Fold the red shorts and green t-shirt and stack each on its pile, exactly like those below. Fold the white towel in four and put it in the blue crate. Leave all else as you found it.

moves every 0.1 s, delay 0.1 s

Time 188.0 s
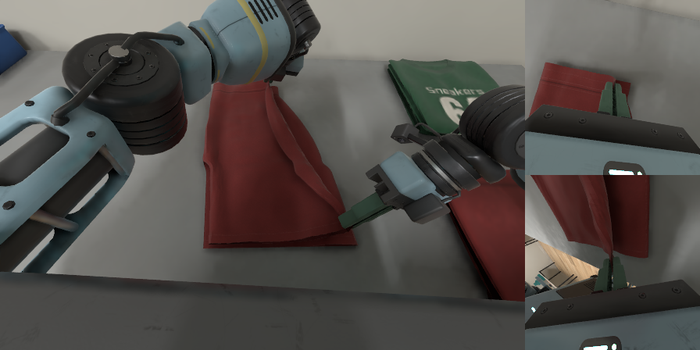C557 R538580277440577480577563509005e639550253 L507584386478581554598521507003e470534297 E503557

R507520500501502507500 L502510500501501502500
R506518501501501506500 L501509500501501502500
R505515501501501505500 L501507500501501502500
R503509500501501503500 L501505500
hold
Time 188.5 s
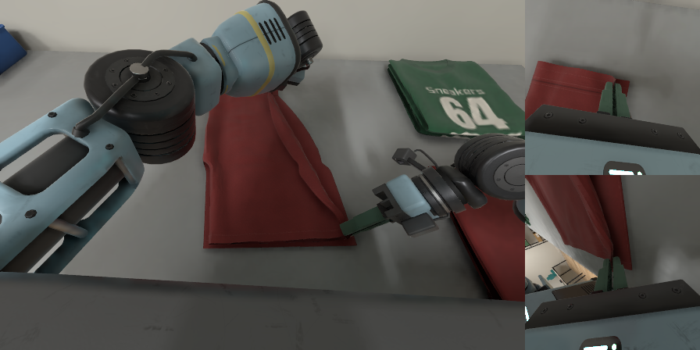C557 R541589277432571483571570508005e642552244 L508588386477580556597524506003e472536296 E503557

hold
hold
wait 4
R501497500500500501515 L500500500500500500519
R502495500
R502497500
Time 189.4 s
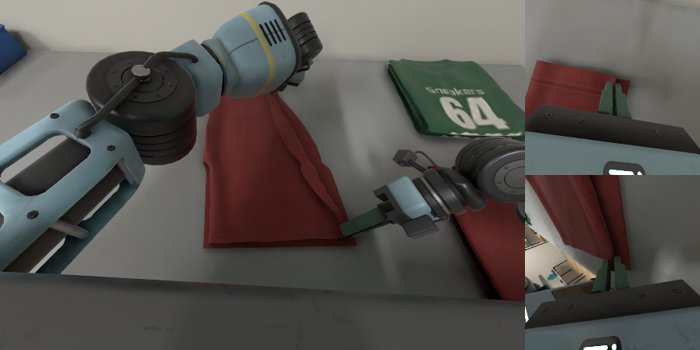C557 R541588277431571484570571508015e643552243 L508589386477580556597524506008e472536296 E503557

hold
hold
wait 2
R506494500500500500505 L500492499500500500506
R511487499500500500510 L499485497500500500512
R513484499 L499482496
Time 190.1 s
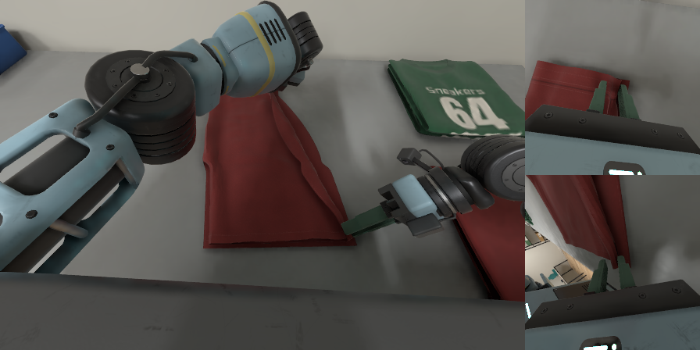C557 R542586277431570484570571508023e644551241 L508587386477580556597524506028e472535296 E503557

R512486500500500499500 L498484496
R504491507500499496500e500493507 L492488494499500499500
R495496513501499493500e492499523 L486491491497501498500
R489497518503498491500 L480493489496501497500e461491509
R488497521504498489500 L477492486495501496503
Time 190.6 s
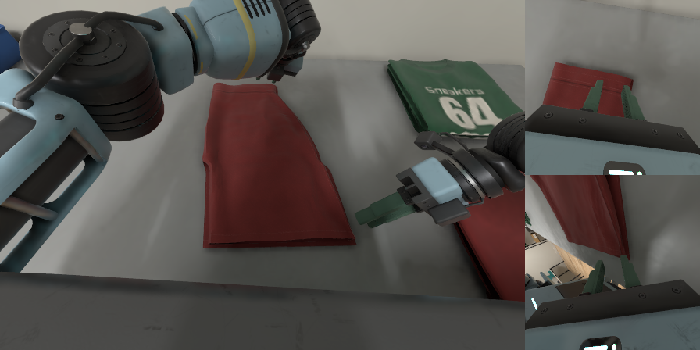C557 R546581280435574484574567510030e643547243 L504580383478581554597523505034e461528299 E503557

R487497524504498487500 L474490483494501496500
R486496527504498486500 L472488482493500495500
R484496528504498485500 L470489481493500495500
R484495529504497485500 L469489480493501495500
R484495530505497485500 L469488480493501495500
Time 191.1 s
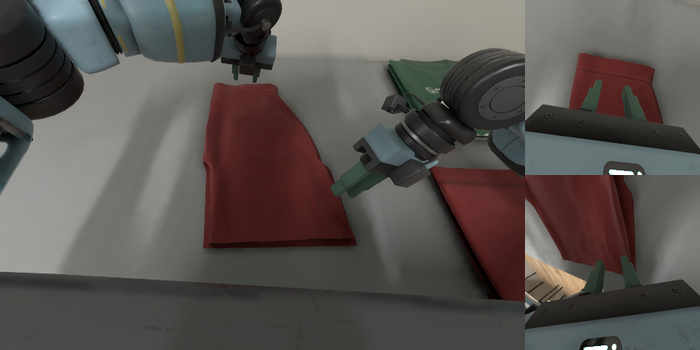C557 R537579295459590488588543518030e626546271 L488574372487589544599514502037e432522301 E503557

R485495529505498485500e463482535 L469488480492501495500
R485494528505498485500 L470488480492501496500
R486494527505497486500 L471488481493501496503
R487495525504498487500 L474490483494501496500
R488495523504498488500 L476491485494500496500
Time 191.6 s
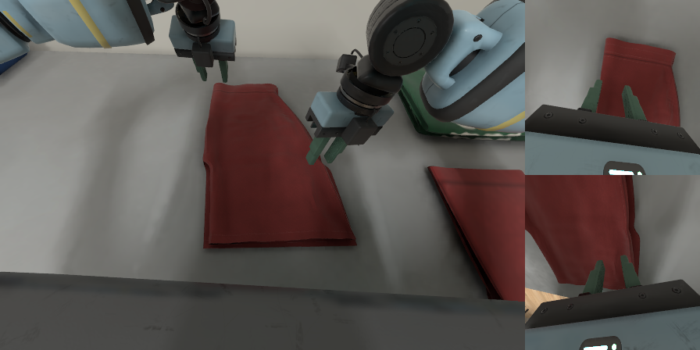C557 R529576311486599495595515526030e606537287 L472567361496594533600505498040e412520295 E503557

R490496520503498490500 L480493487495500497500
R493497516502499492500 L484494489496501498500
R496499508502499496500 L491496494
R499499502 L498498498499500499500
R500500500500500500500 L501500500
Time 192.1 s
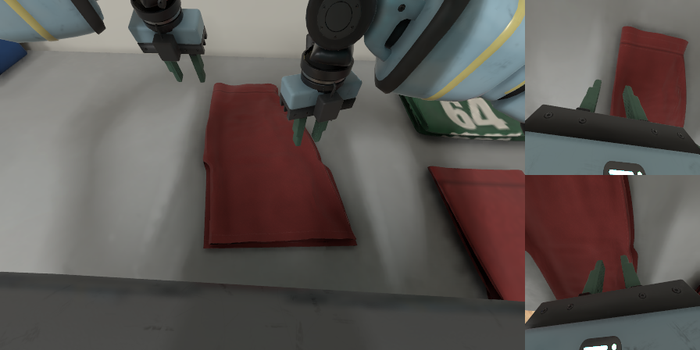C557 R525574319500600499596500529030e596533291 L463564356500596526600500497040e405519292 E503557

hold
hold
R503501502500501501500 L502501490499500500500
R507501504500503502503 L504501480497499499500
R508501506500504502500 L506502475497499498500
